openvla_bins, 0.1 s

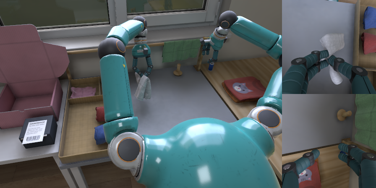R 351 -196 1019, -5 49 87, -17 -86 48, 39, tips 0 -29 146, 12 28 147, -12 27 147. L 11 -93 950, 9 96 27, -97 14 -19, 0, tips 0 6 143, 12 -7 145, -12 -7 146. Base. Camera 721, 0 -76 -65

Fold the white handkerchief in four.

128 128 128 128 128 128 79 128 128 128 128 128 128 128 128 128 118 126 129 140 124 129 0 128 128 128 128 128 128 128 128 128 128 128 128
